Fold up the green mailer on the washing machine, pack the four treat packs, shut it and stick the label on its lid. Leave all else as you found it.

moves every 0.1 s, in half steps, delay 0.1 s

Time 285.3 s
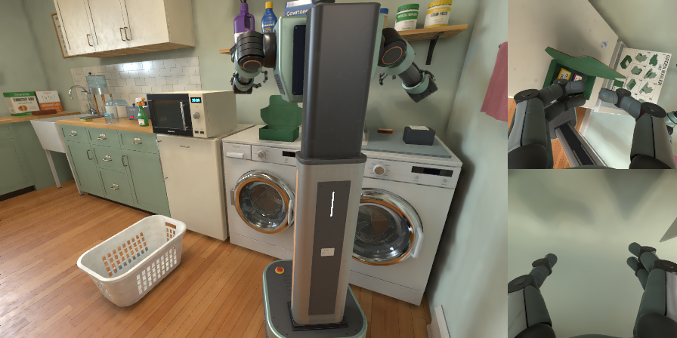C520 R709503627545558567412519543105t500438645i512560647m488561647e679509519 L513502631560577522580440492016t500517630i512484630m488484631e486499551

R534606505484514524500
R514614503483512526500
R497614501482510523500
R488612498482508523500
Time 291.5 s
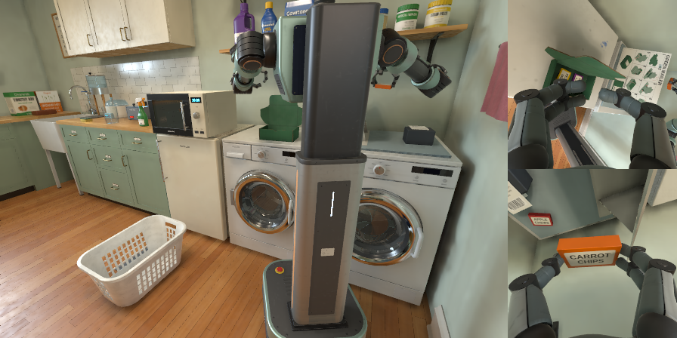C520 R679504601526582551421489560076t500450646i512543646m488543646e686503511 L513502631560577522580440492016t500517630i512484630m488484631e486499551

R460476474
R486492491
hold
hold
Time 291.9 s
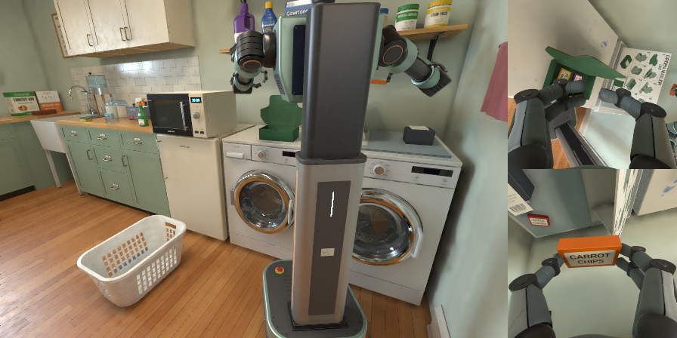C520 R670499595525581553417490555076t500450646i512543646m488543646e686502512 L513502631560577522580440492016t500517630i512484630m488484631e486499551

hold
hold
B500503501
B500512506
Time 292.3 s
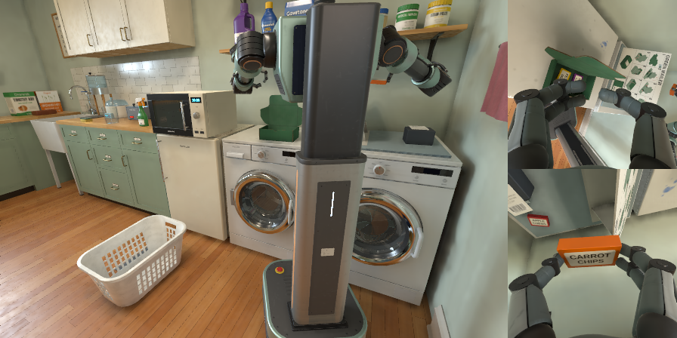C520 R670499595524581553417490555076t500450646i512543646m488543646e686502512 L513502631560577522580440492016t500517630i512484630m488484631e486499551

B499525513
B499538520
B499549525
B498557529
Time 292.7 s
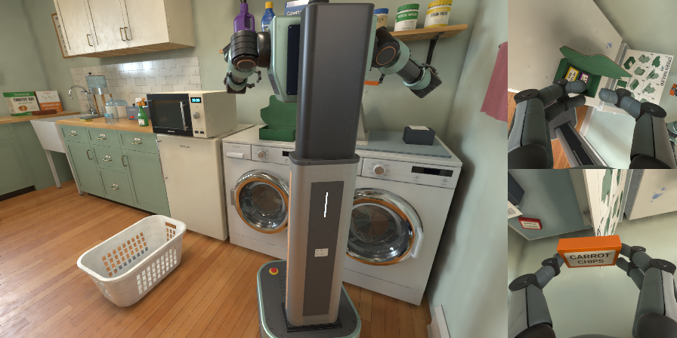C520 R657500599522582553415489552076t500450646i512543646m488543646e674503516 L499502629559577524580441494016t500517630i512484630m488484631e473499547

B497562531
B498561531
B498561532
B498555529
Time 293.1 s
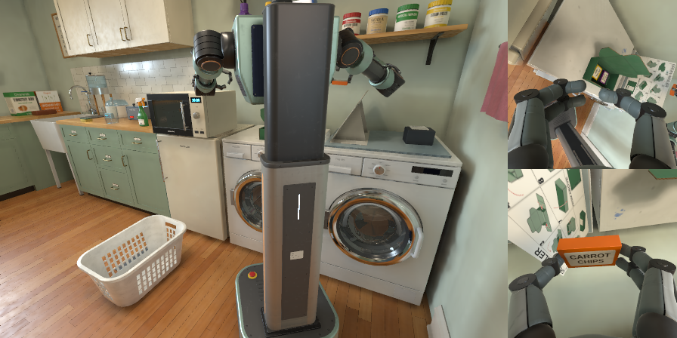C520 R615499604518581555411490544076t500450646i512543646m488543646e643502523 L455502619557577530580440502016t500517630i512484630m488484631e439499536

B498547525
B499539520
L507496498 B499527514
B499514507
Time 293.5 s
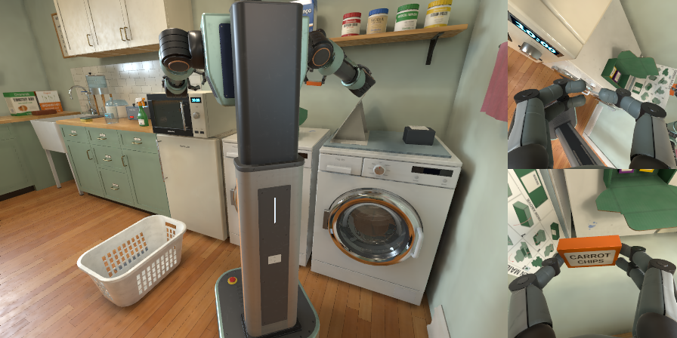C520 R582499606514581556407490537076t500450646i512543646m488543646e616502527 L422502609555577534579440508016t500517630i512484630m488484631e412499525

hold
hold
hold
R499498497500498500500
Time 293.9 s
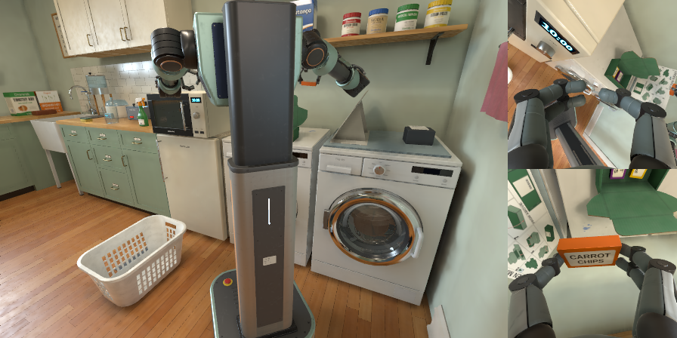C520 R578499606513581557407490536076t500450646i512543646m488543646e612502528 L418502607554577535580440509016t500517630i512484630m488484631e408499523

hold
hold
hold
hold
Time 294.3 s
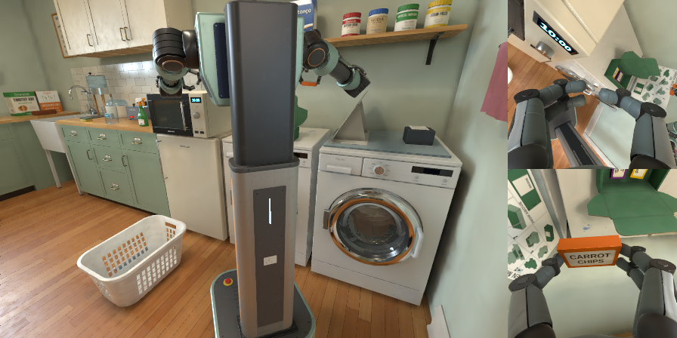C520 R578499606512582557407490535076t500450646i512543646m488543646e612502528 L417502607554577535580440509016t500517630i512484630m488484631e408499523

R501504496
R486528497499498497500
R469556498497498495500
R457580496497498495500
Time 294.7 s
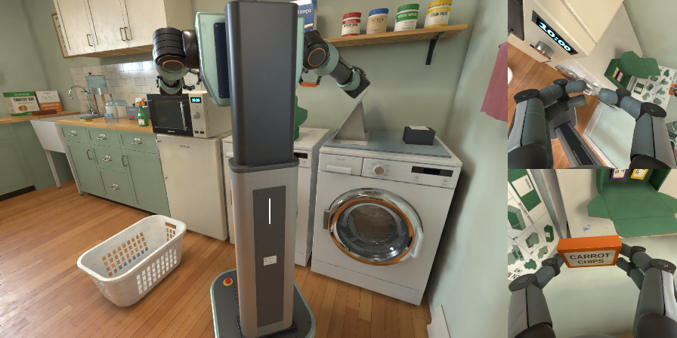C520 R577502606512582556407490534076t500450646i512543646m488543646e611504528 L418502607554577535580440509016t500517630i512484630m488484631e408499523

R449592494499498496500
R446594492
R441592495500502500500
R439586501496506501500
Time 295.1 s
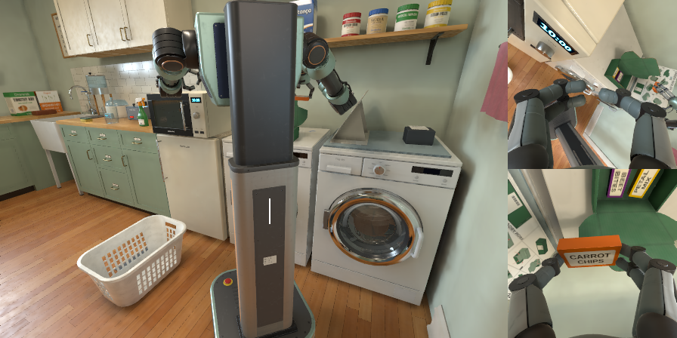C520 R567521606514582556406494533076t500450646i512543646m488543646e597524526 L418502607554577535580440509016t500517630i512484630m488484631e408499523

R434582508492510499500
R429576523490510499500
R430566540488508498500
R440556554488504498500
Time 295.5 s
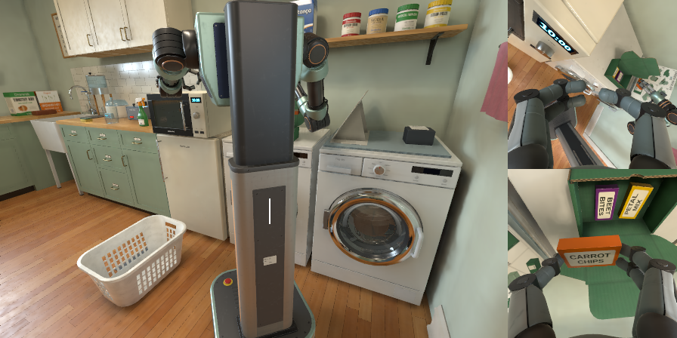C520 R553540608517585550408495539076t500450646i512543646m488543646e567541523 L418502607554577535580440509016t500517630i512484630m488484631e408499523

R452546562490500499500
R471534562494500500500
R486526554496502501500
R496512532
